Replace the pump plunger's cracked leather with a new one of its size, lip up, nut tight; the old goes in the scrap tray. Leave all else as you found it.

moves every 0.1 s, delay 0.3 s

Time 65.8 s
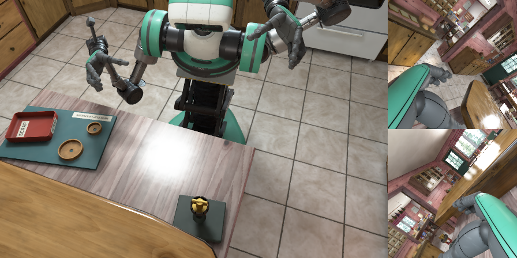C553 R434657425581492442442491419096t515488623i521606624m504606625r487607622l472604602e423747490 L546610395440516421420492559096t515512623i521394624m504394625r487393622l472396602e619640486

hold
B503500498
B509502491
B518503483
B526504475
B533505470
B536506466
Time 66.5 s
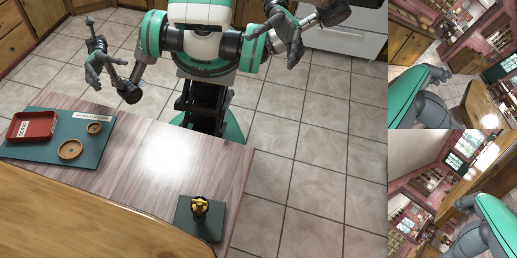C553 R431657425580492440440491421096t515488623i521606624m504606625r487607622l472604602e422747489 L543610392438516423421493561096t515512623i521394624m504394625r487393622l472396602e618640480

B537505466
B534505468
B530504472
L500499502 B522504479
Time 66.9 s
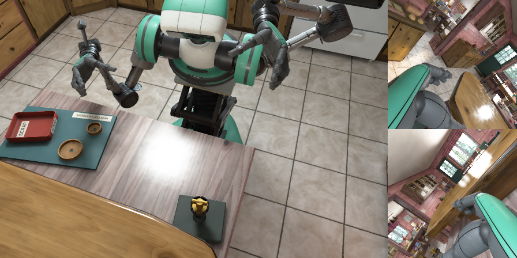C553 R421658418574492433433491426096t515488623i521606624m504606625r487607622l472604602e417747483 L529611375432516429427492568096t515512623i521394624m504394625r487393622l472396602e612640457

B513502487
hold
hold
hold
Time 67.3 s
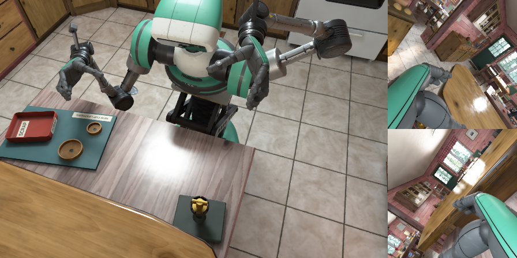C553 R412658413570492429428491431096t515488623i521606624m504606625r487607622l472604602e414747480 L518611363427516433432492573096t515512623i521394624m504394625r487393622l472396602e606640441

hold
hold
hold
hold
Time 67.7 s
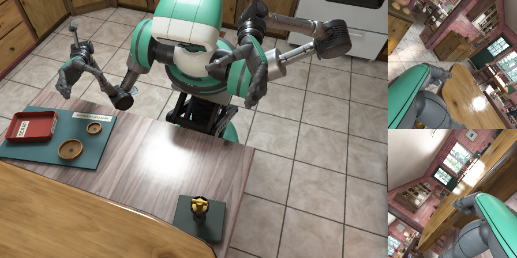C553 R413657415570492429428491431096t515488623i521606624m504606625r487607622l472604602e414747480 L518610365427516433432493573096t515512623i521394624m504394625r487393622l472396602e606640441

hold
hold
hold
hold
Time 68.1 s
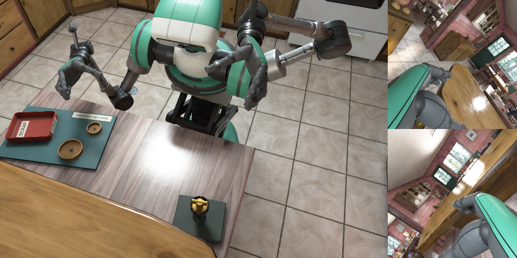C553 R413658414570492429428491431096t515488623i521606624m504606625r487607622l472604602e414747480 L518610365427516433432492573096t515512623i521394624m504394625r487393622l472396602e606640441

Li501500500r500505501
Lm501500500r500528499l501515506
Li502500500m502500500r501560478l505546502
Lr502558452l507563477
Lr504534448l506547454
Lr502508467l504518458
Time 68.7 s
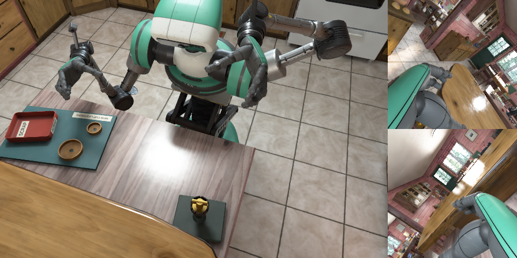C553 R413658414570492429428491431096t515488623i521606624m504606625r487607622l472604602e414747480 L518610365427516433432492573096t515512623i522395624m505394625r486426619l473415609e606640441

Ll500500480
Lr500499497l501500496
Lr500500499l501500498
Ri501500500r500495501
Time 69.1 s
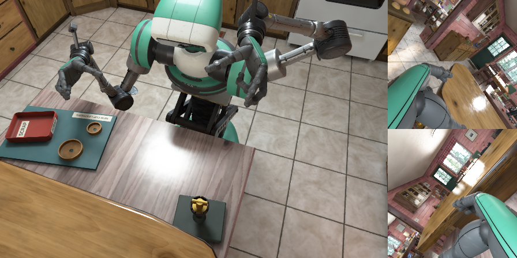C553 R413658414570492429428491431096t515488623i521606624m504606625r487607622l472604602e414747480 L518610365427516433432492573096t515512623i523394624m506394625r490460567l479461563e606640441

Rm501500500r500472499l501485506 Ll500499497
Ri502500500m502500500r501440477l505454502 Ll500500499
Rr502442452l507437477 Ll500500499
Rr505467448l506453454
Rr502492471l504482458
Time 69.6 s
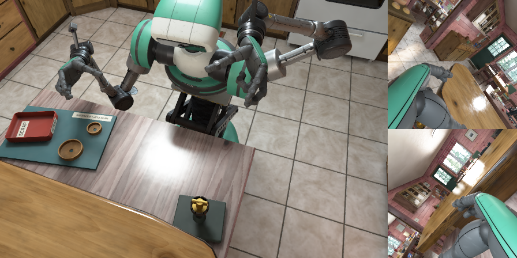C553 R413658414570492429428491431096t515488623i522605624m505606625r485573619l473585609e414747480 L518610365427516433432492573096t515512623i523394624m506394625r490460566l479461560e606640441

hold
Rr500500498l501500496
R497500501501500501500t500504501i500493501m500496500r500501496l501500497 L501504500500501500500t500496501i500507501m500504500
R490501504503500503500t500505501i500492501m500495500 L503516498501503499500t500490501i500513501m500510500
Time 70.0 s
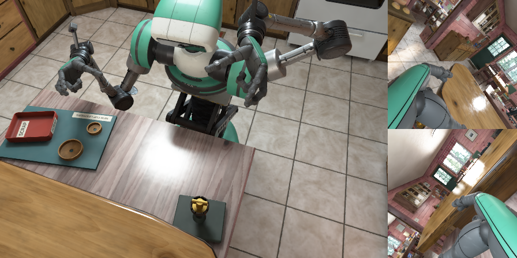C553 R413658414570492429428491431096t515488623i523606624m506606625r490540570l478539562e414747480 L518610365427516433432492573096t515512623i523394624m506394625r490460566l479461560e606640441

R482501507506501506500i501493501m500495500r500500498l500501498 L506530495501506499500t500489501i501514501m500512500
R474502510508501508500t500506500m500495500 L509543492502508498500t500487500i501512500m500512500
R470503512510501509500t500503501m500499500e473482509 L510550491502510498500t500488500i500511500m500512500
R470503512510501509500t500510502i500495501m500496501r500500499l500500499e475482509 L509551492502510497500t500487500i500511500m500512500
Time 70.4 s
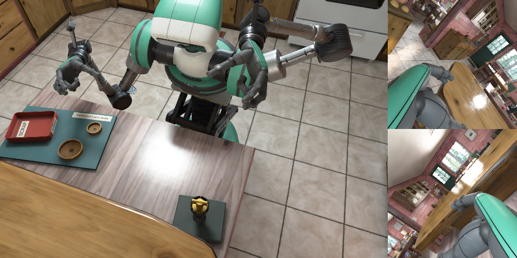C553 R409658416570498428428491431092t515492624i523598625m506602625r490540566l479539560e410745482 L519617364425517437435493575083t515503624i523407626m506403625r490460566l479461560e610646438

R472502511509502509500t500501500i500501500m501500500r499500500l501500500e477482510 L508548493502509497500t500487500i500511500m500512500
R474502510508502508500t500508501i499498500m500496500r500500499l500500499e480484511 L505542494502508497500t500488500i500512500m500512500
R477503509508501507500t500514501i499495501m500493500r500500497l500500498e483485510 L504538494502508498500t500490500i500511500m501512500e477586456
R478503508508501507500t500519501i499491501m500490500l501500497 L505537492502507498500t500491500i500506500m501507500e474579473
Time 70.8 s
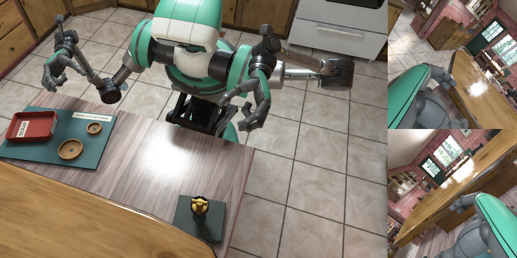C553 R397660421568516428428492431081t515500625i524594626m506598626r490540566l479539559e399738486 L523637360418522448445493583054t515488624i524421626m506418625r490460566l479461560e616674423

R474503510508501508500t500492499i500503499m500502500r500500501l500500501 L505542488502508498500t500498500i500503500m500505500e475573491
R470503512509501509500 L502545484503509497500t500497500m500503500
R468504512510502510500t500485498l500500502 L497537483504508492500i500502500m500502500
R468503511511502510500 L494521485505505487500t501490498i499506499m500505499r500499498l500500498
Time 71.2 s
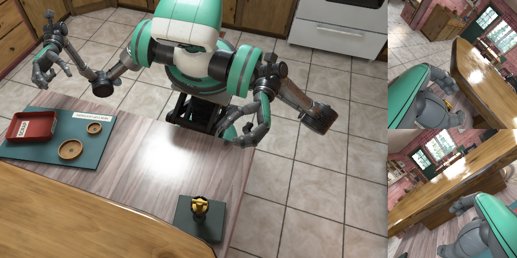C553 R387662424564531430428492431063t515512626i523590627m506591626r490540564l479539557e393731490 L524653357413525458455492589032t515477624i524431626m507429625r490460566l479461560e606708411

R469504512511502510500e484476526 L492510489505503483500t500499500i500501500m500501500r500499500l500499500
R469504512510502510500e486476528 L491506491506503482500t499500500i500499500l500500501
R474503510508502508500 L490504493505503484500t499503501r500500501l500500501
R480502507507501506500 L496504492504501488500i500498500e521434519
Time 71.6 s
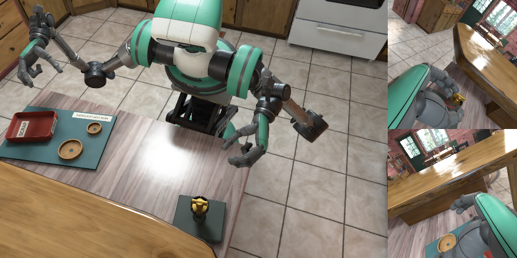C553 R373664429557550435428493431084t515497625i523596625m506597626r490540566l479539559e386722498 L522665351415542468462493592023t516472624i523435625m506433625r490460565l479461559e606708412

R484502506506501505500 L503504492503499491500e518425535
R483502506506501506500 L500503492503499491500e507410541
R478502509507501508500 L491502492504501487500e489411528
R471503511509501509500 L485501490505503484500
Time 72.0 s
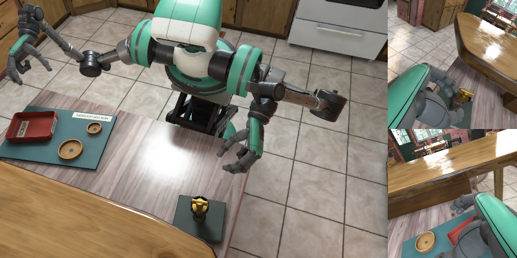C553 R364666433551562440427493432085t515497624i523596625m506597626r490540566l479539559e383715505 L521668348424559472462495593028t515475624i524432625m506432625r490459566l478461560e615680419

R468506510510502510500 L484503487506503482500
R469505509510502510500 L484502485506502482500
R475504509509502509500 L485502485506502482500
R481502508507501506500 L485501486506502482500
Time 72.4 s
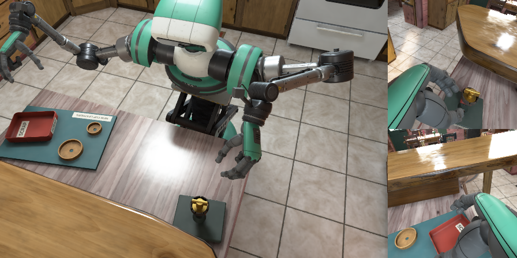C553 R353668438542574448427493432085t515497624i523596625m506597626r490540566l479539559e380708510 L517670344438575478464497593028t515475625i524432625m506432625r490459566l478461560e607649426

R489501504504501503500 L485502486505502482500e461477482
R496500501 L485502485505502482500e463486478
L485503485505503482500e463492475
L485502485506503483500e462495476
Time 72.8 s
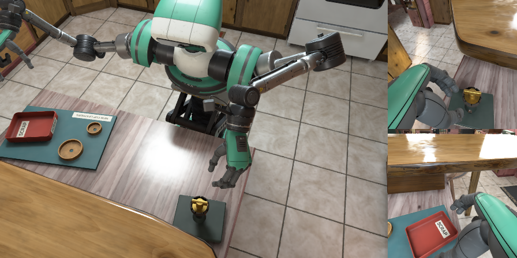C553 R344670441534583455427494432085t515497624i523596625m506597626r490540566l479539559e379701514 L511671339459590487466499594028t515475625i524432625m506432625r490459566l478461560e590635420

L485502485505502482500e461498476
L485503486505502483500e462504474
L486503488504502485500e470512473
L490503491503501489500e480518474
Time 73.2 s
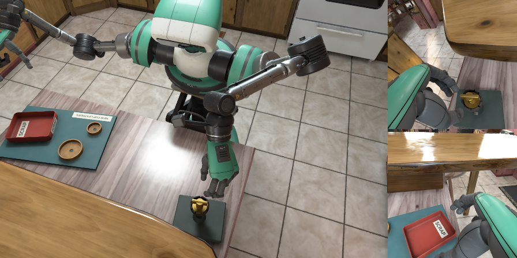C553 R344670441534583455427493432085t515497624i523596625m506597626r490540566l479539559e379701514 L505672333483598495469499595028t515475625i524432625m506432625r490459566l478461560e574633410

L496501495501500494500e491514483
L500499498500500498500
hold
hold
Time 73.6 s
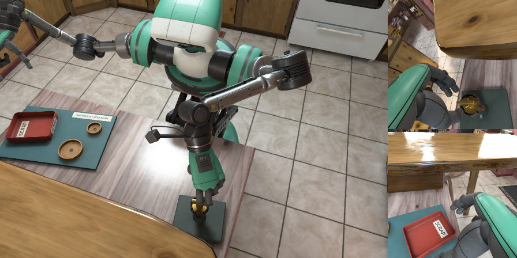C553 R344670441534583455427494432085t515497624i523596625m506597626r490540566l479539559e379701514 L501674329500600500470500596028t515475625i524432625m506432625r490459566l478461560e565638401

L500510500499500503500e509507496
L500519498498500506500e517515493
L500524498498500507500e517516493
L500524498499500505500
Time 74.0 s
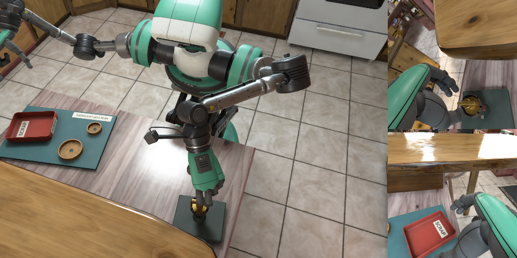C553 R344670441534583455427493432085t515497624i523596625m506597626r490540566l479539559e379701514 L501675329499600499471500596028t515475625i524432625m506432625r490459566l478461560e566639400

L500519500
L500513501500499501500
L501507501499493502500
L501502500498485504500
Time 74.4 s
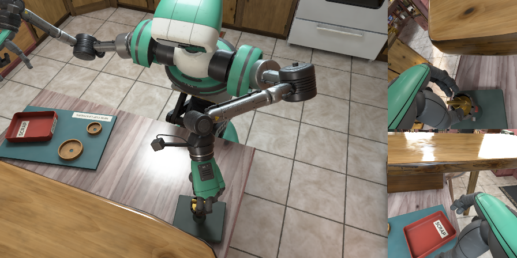C553 R344670441534583455427493432085t515497624i523596625m506597626r490540566l479539559e379701514 L501684328492600498471500596028t515475625i524432625m506432625r490459566l478461560e571644398

L501500500497481505500e495503496
L501499500497480506500
L502500500497480506500
L502499501496481505500e492499498
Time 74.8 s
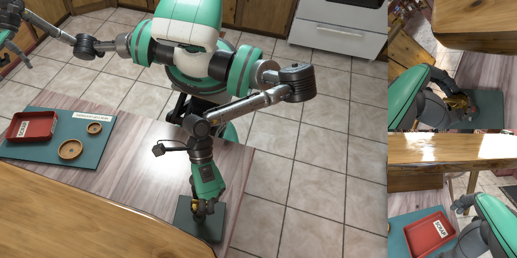C553 R344670441534583455427493432085t515497624i523597625m506597626r490540566l479539559e379701514 L501686328488599494455500589028t515475625i524432625m506432625r490459566l478461560e570644397

L501499502495481504500
L501500501495480504500
L501499501496480504500
L500500502495481504500
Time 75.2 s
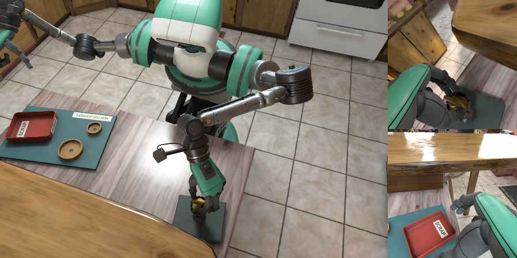C553 R344670441534583455427493432085t515497624i523596625m506597626r490540566l479539559e379701514 L501686328483597484432500574029t515475625i524432625m507431626r490459566l478461560e567645396

L500500502495481503500t501499500e489503495
L501500502494480503500e490512489
L501499501494480503500e490520484
L500500501495482502500m499501499e491525483
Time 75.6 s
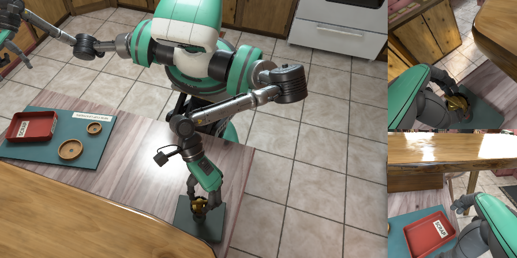C553 R344670441534583455427493432085t515497624i523596625m506597626r490540566l479539559e379701514 L501686328483595472415500552029t514475625i524432625m507431626r490459566l478461560e563644396

L500500501497488501500m499501499
hold
Lm500501500
hold
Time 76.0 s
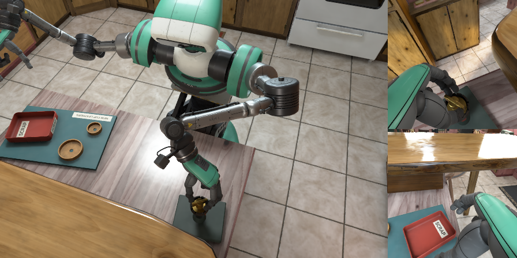C553 R344670441534583455427493432085t515497624i523597625m506597626r490540566l479539559e379701514 L502686328488592463405500530029t515475625i524432625m506431625r490459566l478461560e559652390

L501499499500501500500t501502499i500498500m500498500
L504499494501505500500t501509499i500492500m500492500e506504499
L507499489503510499500t501513499i500490500m500488500
L511500481504514498500t502512500i500492500m500491500
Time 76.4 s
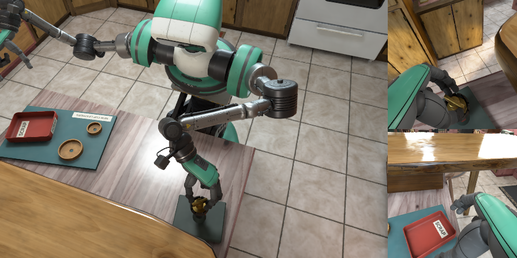C553 R344670441534583455427493432085t515497624i523596625m506597626r490540566l479539559e379701514 L502686328488592463405500530029t515475624i524431625m506431625r490459566l478461560e559652390

L514499476505516498500t503509500m500496500
L521500479505517498500
L526500488505518498500
L524500504504518497500t503496500
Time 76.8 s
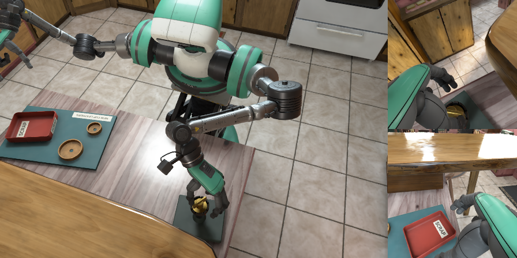C553 R344670441534583455427493432085t515497624i523596625m506597626r490540566l479539559e379701514 L506686322484594470411500546055t513491624i524421625m506420625r490459566l478461560e564653390

L516499518504518496500t500494500
L500499526505519496500t495494500
L483499525505519496500t492496501
L469500512504518495500t493499501
